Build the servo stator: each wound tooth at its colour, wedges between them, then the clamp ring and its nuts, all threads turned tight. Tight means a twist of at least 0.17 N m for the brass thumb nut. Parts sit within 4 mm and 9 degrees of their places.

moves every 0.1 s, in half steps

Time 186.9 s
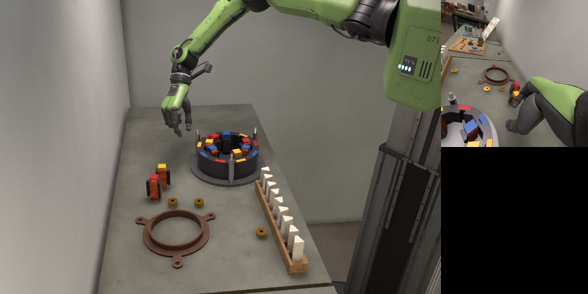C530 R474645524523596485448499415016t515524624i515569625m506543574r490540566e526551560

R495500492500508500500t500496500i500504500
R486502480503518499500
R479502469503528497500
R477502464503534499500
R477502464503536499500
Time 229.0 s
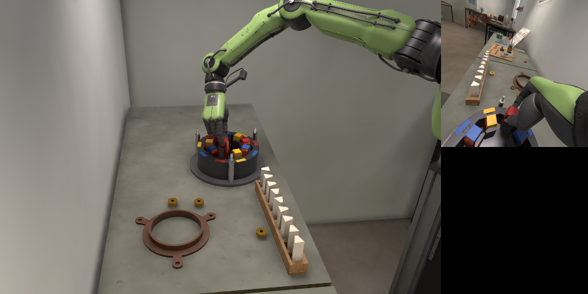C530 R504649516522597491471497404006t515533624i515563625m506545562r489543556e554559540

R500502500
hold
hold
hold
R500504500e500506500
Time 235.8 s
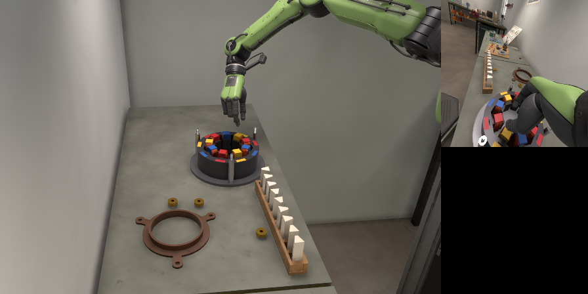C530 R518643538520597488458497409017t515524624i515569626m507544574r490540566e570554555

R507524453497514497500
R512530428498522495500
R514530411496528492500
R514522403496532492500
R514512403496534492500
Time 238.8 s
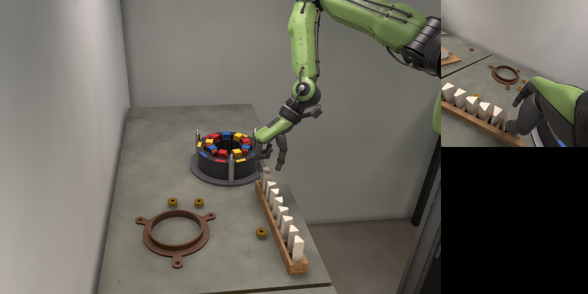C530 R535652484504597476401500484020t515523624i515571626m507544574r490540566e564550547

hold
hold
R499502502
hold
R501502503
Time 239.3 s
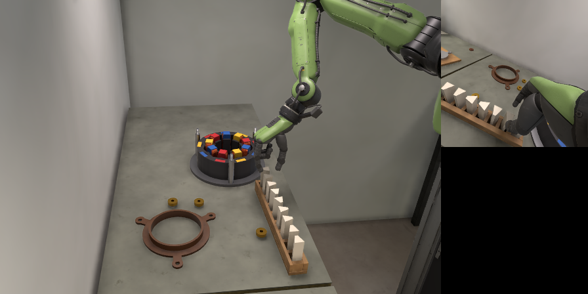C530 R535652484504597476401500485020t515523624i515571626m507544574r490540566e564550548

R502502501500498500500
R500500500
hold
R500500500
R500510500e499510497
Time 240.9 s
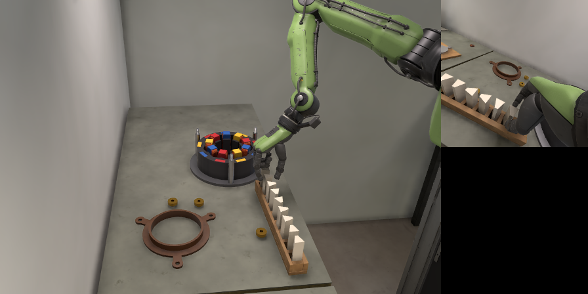C530 R535659484504597476401500484017t515524624i515568626m507544574r490540566e564558548

Rt500505500i500493500
Rt500504500i500493500
Rt500504500i501493500
Rt501510497i502488496
Rt503525490i505474488m500500497r500500497
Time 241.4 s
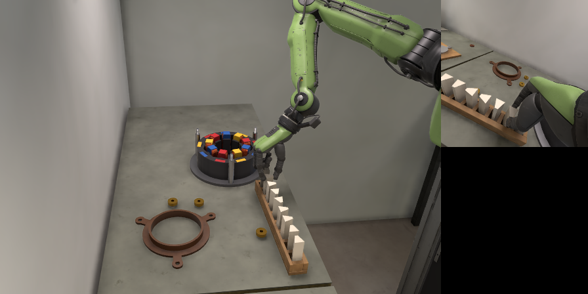C530 R535659484504597476401500484009t515529625i515562627m507544574r490540566e564557548

Rt505538481i508463478
Rt505540480i508463478m500500497r500500497
Rt505540480i508462478m500500497r500500497
Rm500500497r500500497
Rm500500497
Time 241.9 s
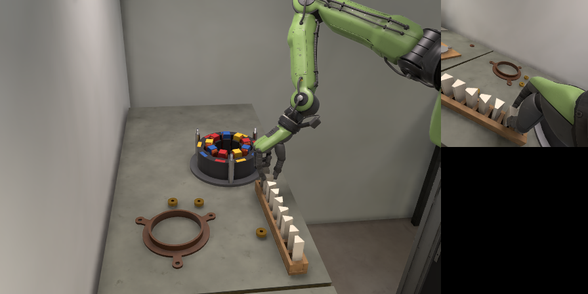C530 R535659484504597476401500484007t515530624i516560625m507544570r490540562e565558548

R500498500m500500497r500500497
R500494500e498494499
R500480500m500500497r500501497e499480497
R500464500e499464497
R500450500m500500497e501456503
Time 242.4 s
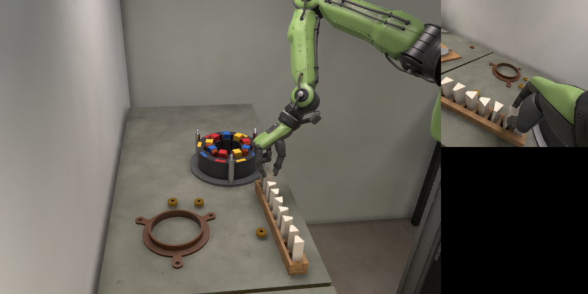C530 R535655484504597476401500484007t515531624i516560625m507544565r490541557e564553548

R502442501r500501499e504456506
R501444503e505456504
R501448503501500498500e501456503
R501450503m500501499r500501499e500456500
R501458503e497456497
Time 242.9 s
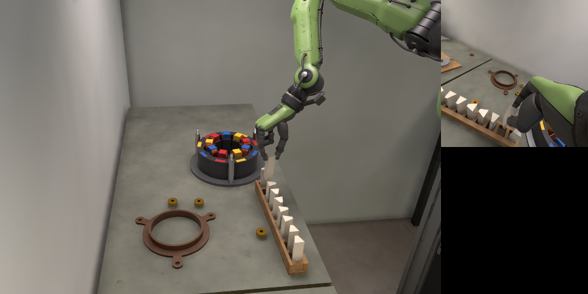C530 R535643484502597476401499484007t515531624i516560625m507544564r490542556e565541549

R501472503e496462494
R499488502
hold
hold
hold
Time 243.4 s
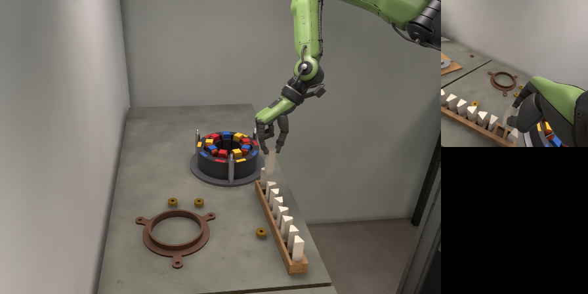C530 R535638485504597476401500484007t515531624i516560625m507545563r490543556e565536549

hold
R477490500497500503500
R450482503496498505500
R423482512496498505500
R410486524
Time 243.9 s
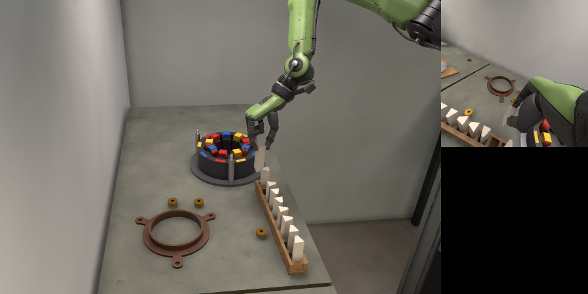C530 R526635486502597474402497483007t515531624i516560625m507545563r490543556e565534548

R404490539501500503500
R410494552504500501500
R419498564
R428498574503498499500
R439498584
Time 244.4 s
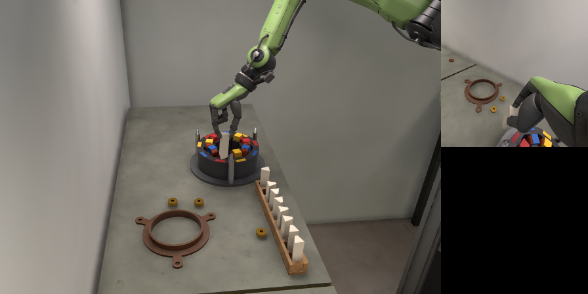C530 R503634500502597475402497482007t515531624i516560625m507545563r490543556e564533546

R452498591500498500500
R465500596500496500500
R475500595
R485500575501498503500
R490498552501500503500
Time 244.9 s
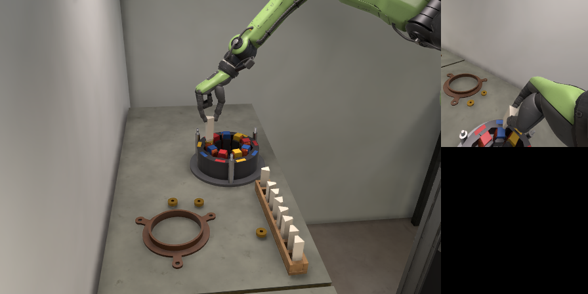C530 R494634524502597475402497479007t515531624i516560625m507545563r490543556e569540553

R495498524
hold
hold
hold
hold
hold
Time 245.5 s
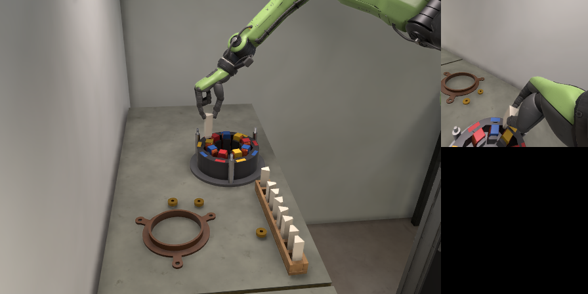C530 R493634528502597475402496479007t515531624i516560625m507545563r490543556e570541554

R500508500e498506499
R500518500e498518499
R499524497e498524499
R498516499e498518499
hold
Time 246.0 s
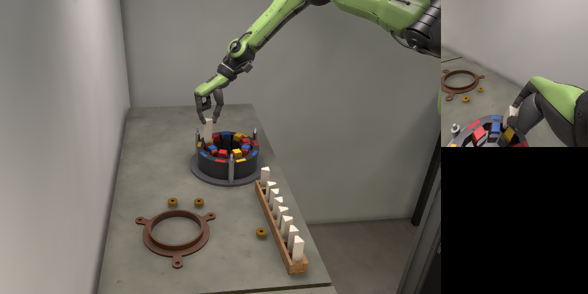C530 R493638528502597475402497479007t515531624i516560625m507545563r490543556e569545554

hold
hold
Rt506539481
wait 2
R501502498
hold
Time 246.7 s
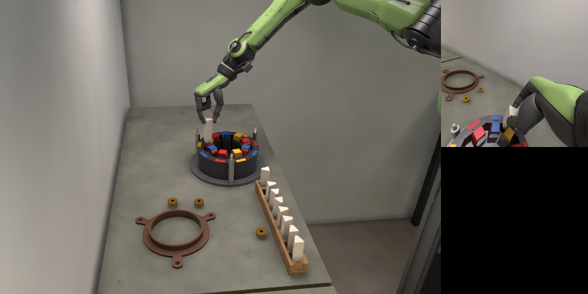C530 R493638528502597476402497480007t515531624i516560625m507545563r490543556e569545554

R501504498
R500506500
R500508500
R500508500
R500508500
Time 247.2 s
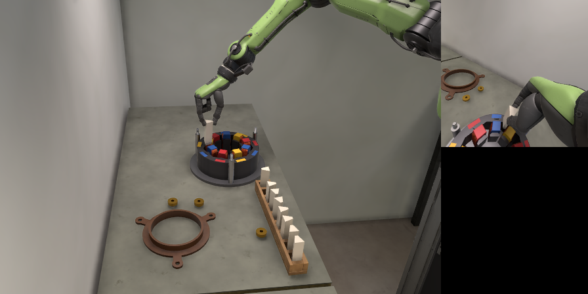C530 R493640527502597475402497479007t515531624i516560625m507545563r490543556e569547554

R500506500
R500508500e498510499
R500510500e498510499
R500510500e498510499
R501508498e498510499
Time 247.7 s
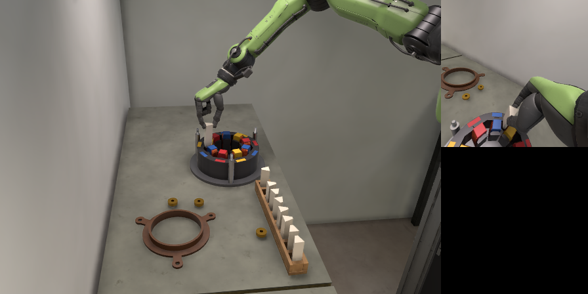C530 R493642528502597475402497479007t515531624i516560625m507545563r490543556e569549554

R501508498e500508500
R500508500e500508500
R500508500e500508500
R500506500e500506500
R501504498e500504500
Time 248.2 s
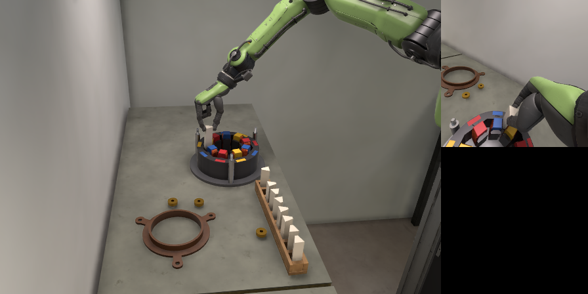C530 R493644528502597476402497479007t515531624i516560625m507545563r490543556e569551554

R501502498e500504500
hold
R500500500
hold
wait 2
R500506500e500506500
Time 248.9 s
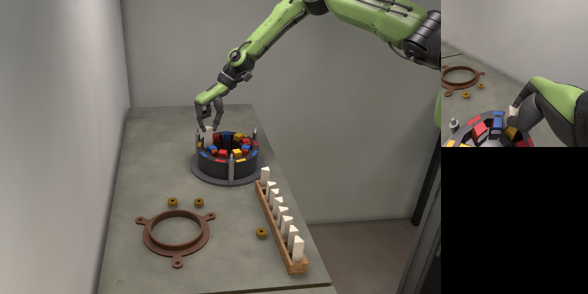C530 R493645527502597476402496479007t515531624i516560625m507545563r490543556e569552554

R500520500e500520500
R500536500e498534499
R498548499e498542499
R498550499e499544497
R498548499e498544499
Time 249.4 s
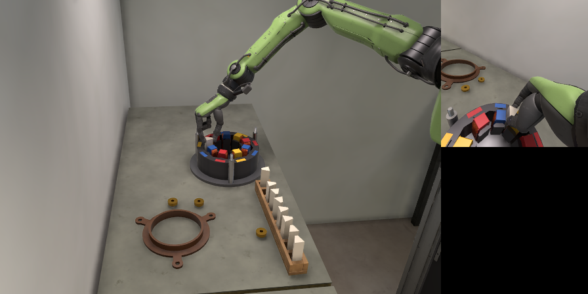C530 R493654528502597476402497480007t515531624i516560625m507545563r490543556e569561554

R498538499e500542500
R498520499e500524500
hold
hold
hold
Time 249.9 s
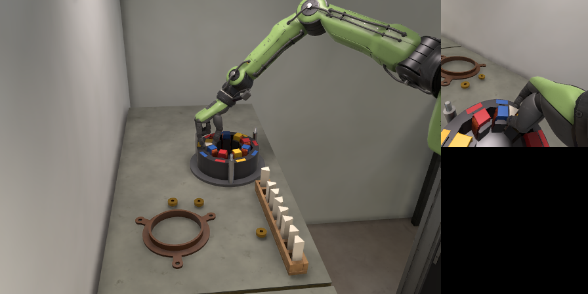C530 R493659528502597476402497479007t515531624i516560625m507545563r490543556e569566554

hold
hold
hold
Rt506535484i507465481
Rt503517495i503483494
Rt500499500i500501500
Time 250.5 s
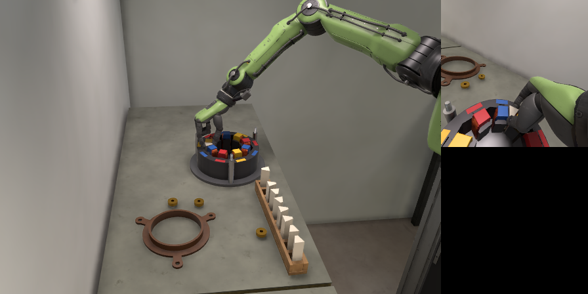C530 R493659528502597476402497479008t516530624i516561626m507545563r490543556e569566554

Rt500498500i500502500
Rt500497500i499502500
Rt500496500i499503500
Rt500494500i499506499m500500502r500499503
Rm500499506r500499505
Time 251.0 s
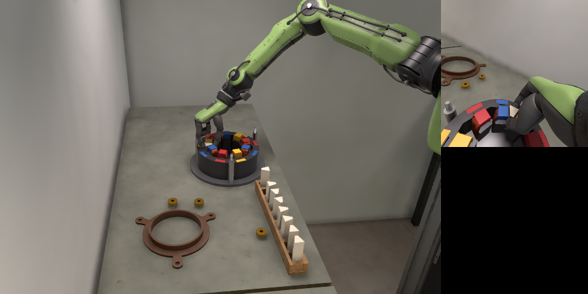C530 R493660527502597476402497479013t515527624i515564626m507545563r490543556e569566554

Rt500498500m500499504r500499505
Rt500501500i500501500m499498508r500499506
Rm499499504r500499505
Rm500499504r500499505
Rm500500502
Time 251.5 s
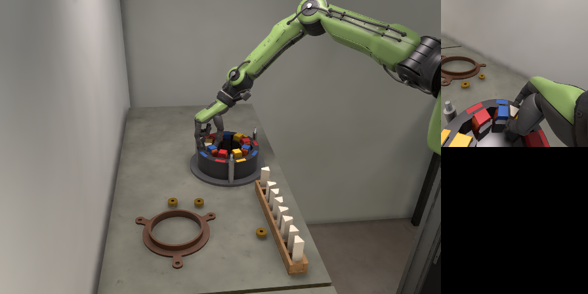C530 R493660527502597476402497479017t515524624i515570625m506543571r490541565e569566554

Rm500500502
Rm500500502
Rm500501502
R501494498e500494500
R501480498e500480500
R502462501e500466500
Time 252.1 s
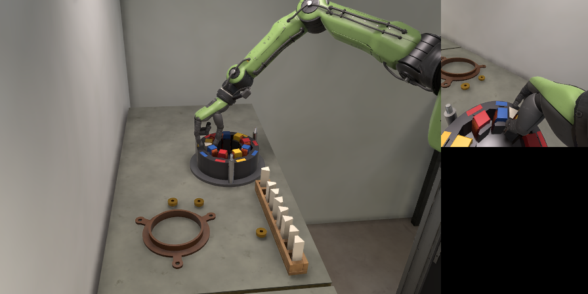C530 R493658527502597475402497479017t515525624i515569625m506543574r490540566e569565554

R502448501e502456501
R503442499e502454501
R503446499e502454501
R504450501e500456500
R504460501e500456500
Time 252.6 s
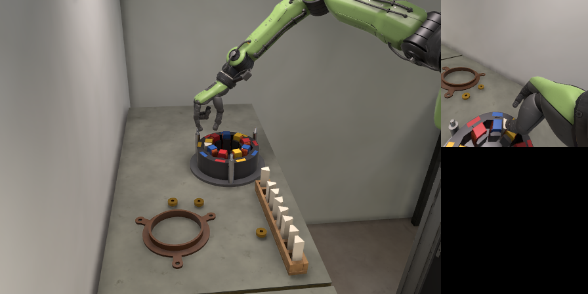C530 R492643528502597475402496479017t515525624i515569625m506543574r490540566e570552554

R504476500e498468499
hold
hold
hold
hold
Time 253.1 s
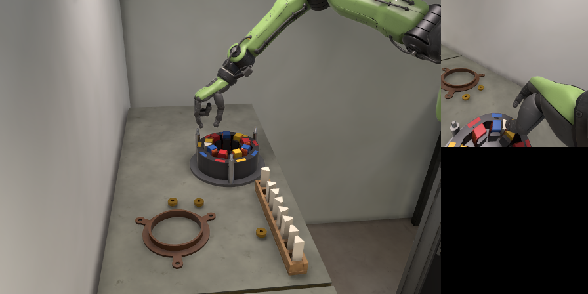C530 R493641528502597475402497479017t515525624i515569625m506543574r490540566e569548554

hold
R516512485498500499500t500498500i500502500
R534526472
R552536457496498499500
R562536448494498500500
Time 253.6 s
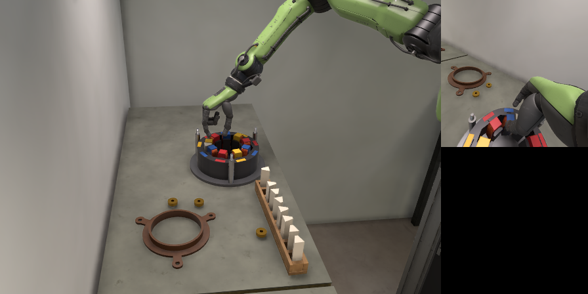C530 R499646522502597474402497479019t515523624i515571625m506544574r490540566e571550556

R561524437490498503500
R554508428489500507500
R544490420493506508500
R536480420498510506500
R546486427504514500500
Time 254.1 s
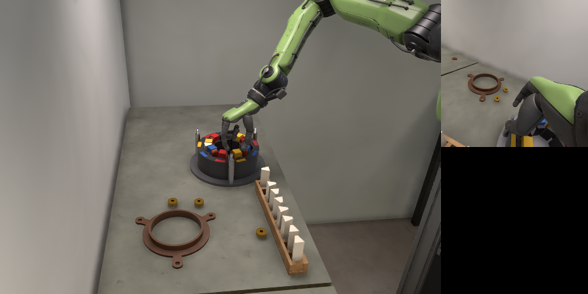C530 R512647503497595468402491483020t515523624i515571625m506544574r490540566e576554560

R563500440508516495500
R577514460510514491500
R581522477508512490500
R568520489505508491500
R546514496503506492500
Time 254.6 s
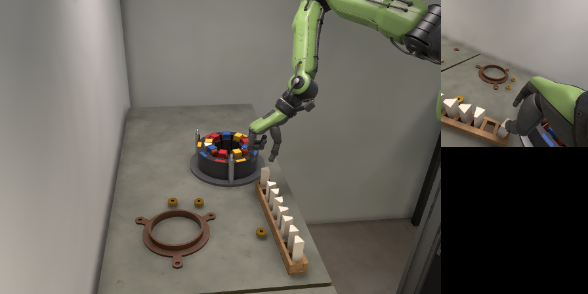C530 R532650493500597476400499495020t515523624i515571625m506544574r490540566e570551556

R522508499
hold
R501500498
hold
hold
hold
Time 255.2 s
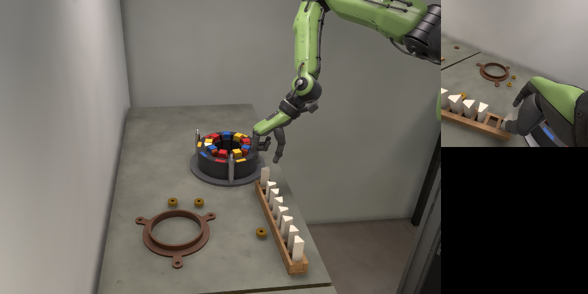C530 R534651493501597476400500496020t515523624i515571625m506544574r490540566e570551555

R500504500
R500518500e500516500
R500532500e500532500
R498538499e498538499
R498532499e498532499
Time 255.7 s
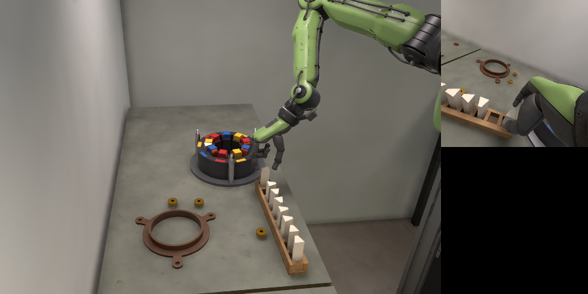C530 R534658493501597476400500496020t515523624i515571625m506544574r490540566e570557555

R501518498e498518499
R501504498
hold
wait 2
Rt500502500i500498500
Rt500504500i500496500
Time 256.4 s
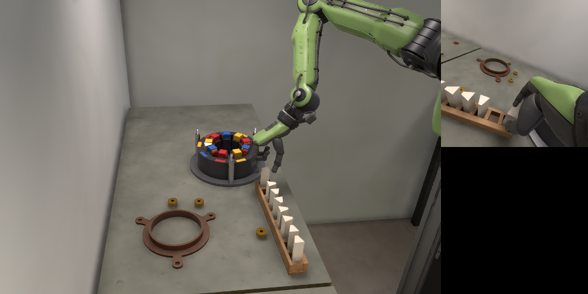C530 R534659493501597476400500495020t515523624i515571625m506544574r490540566e570559555

Ri500496500
Rt500504500i500496500
Ri500496500
Rt500503500i500496500
Rt500503500i500496500
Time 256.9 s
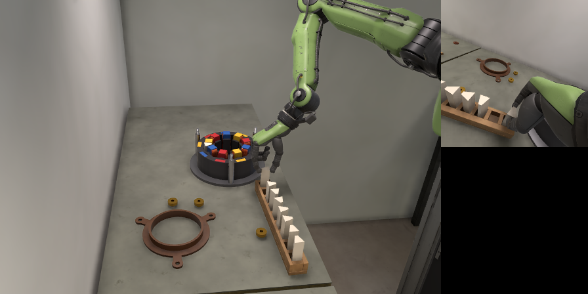C530 R534659493501597476400500495012t515528624i515566625m506544574r490540566e570559555

Ri500495500
Rt500503500i499500500
Rt501511497i502488496m500500499r500500499
Rt503526491i505474489m500500497r500500497
Rt505537481i508462479
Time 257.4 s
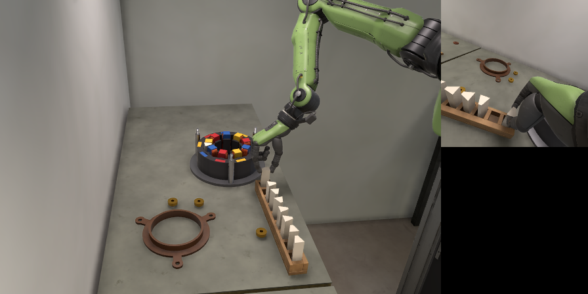C530 R534659493501597476400500495008t515530624i515563625m506544574r490540566e570559555

Rt505537482m500500497r500500497
Rt505538481i508463480m500500497r500500497
Rt504537481i508463479m500500497
Rm500500497r500500497
hold
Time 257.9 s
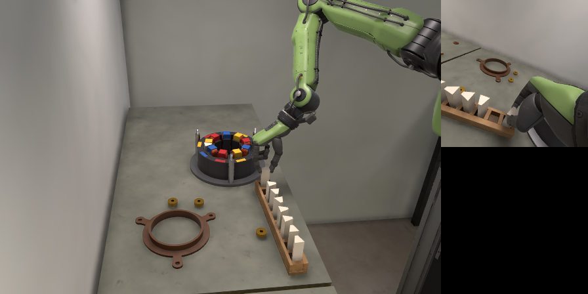C530 R534659493501597476400500495006t516532623i515562625m507544568r490540560e570559555

Ri508462479m500500497r500501497
R500494500e500494500
R500480500e500480500
R500462500m500500497r500501498e502466501
R502448501e503458503
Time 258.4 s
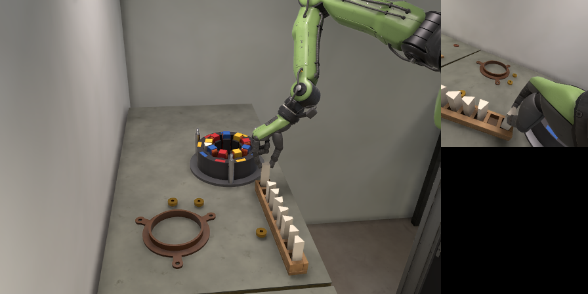C530 R534654493501597476400500496006t516532623i515562625m507544565r490542557e570555555

R502442501e505456504
R502444501t504536482m500501498r499501499e503456503
R501448503e502456501
R501450503e500456500
R501458503e499454497
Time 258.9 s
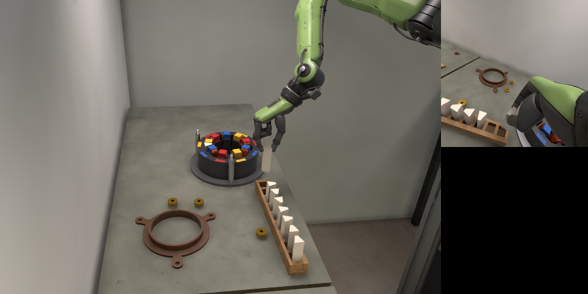C530 R534641493499597476400498496006t515532623i515562625m507545562r489543556e571543556

R501472503e495462496
hold
hold
hold
hold
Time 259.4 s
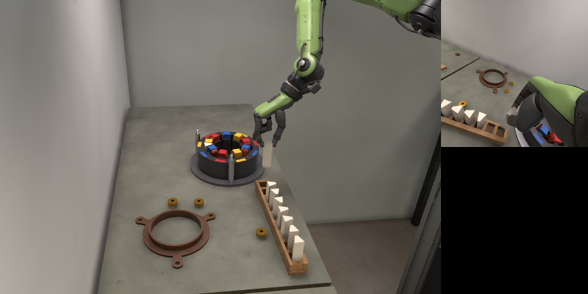C530 R534638493501597476400500495006t515532623i515562625m507545562r489543556e570538555

hold
B501500497
B503500488
B507500472
R499500502 B511500456
B514499443
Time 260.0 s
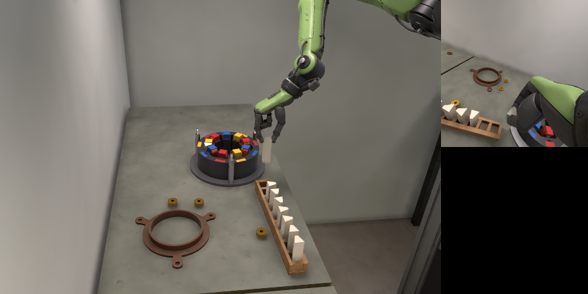C530 R534638499500597476400500501006t515532623i515562625m507545562r489543556e575538560

B516499434
B517499430
R500500500 B517499431
R500500500 B516499435
B515499443
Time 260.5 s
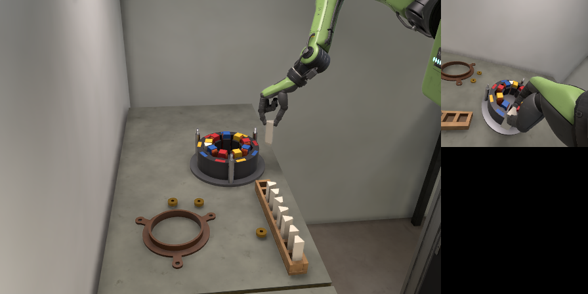C530 R540638528493597477404500527006t515532623i515562625m507545562r489543556e595538575

B512499454
B508500470
R501498498 B503500486
R500496496
hold
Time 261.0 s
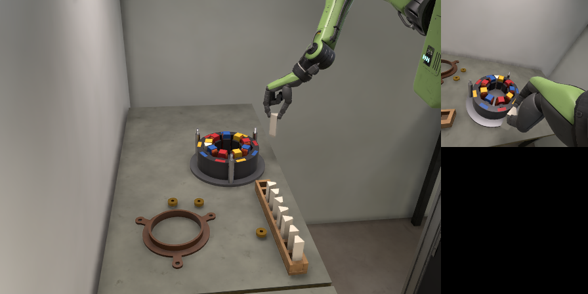C530 R544638538491597477407500537006t515532623i515562625m507545562r489543556e603538580

R501500498
hold
hold
hold
hold
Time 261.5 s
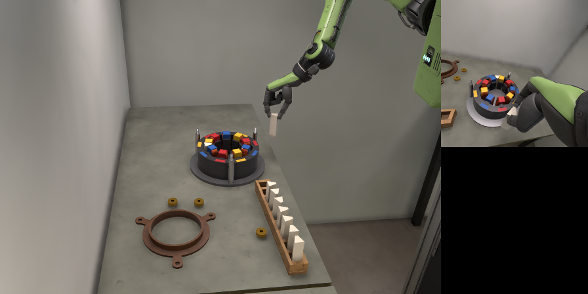C530 R544638538491597477407500537006t515532623i515562625m507545562r489543556e603538580

R484488492500494500500
R465476485500486500500
R446464478500482500500
R437456475498478499500
R436450472498476499500
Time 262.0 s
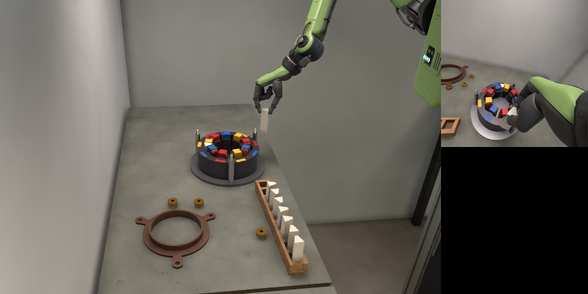C530 R534631534494597476403500525006t515532623i515562625m507545562r489543556e591527573

R441448474501478498500
R456458482501484498500
R471470487500490500500
R487484495500494500500
hold
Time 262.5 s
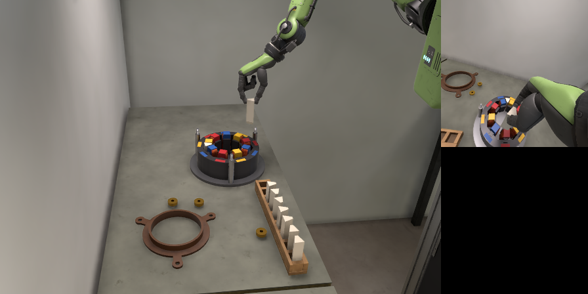C530 R524622529499597476401501512006t515532623i515562625m507545562r489543556e583515564

hold
hold
hold
hold
R501510498e500510500
